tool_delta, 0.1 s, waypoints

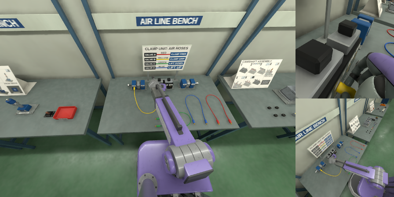R 144 813 697, -6 91 42, 99 0 12, 0, tips 15 37 104, 19 60 103, 7 33 70, -8 29 64, -17 31 57. Base. Camera 855, 0 82 57, 100 0 0

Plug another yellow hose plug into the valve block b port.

R497501499500499499501t506525478i507473477m500500501r500500498l500500502 B500500500
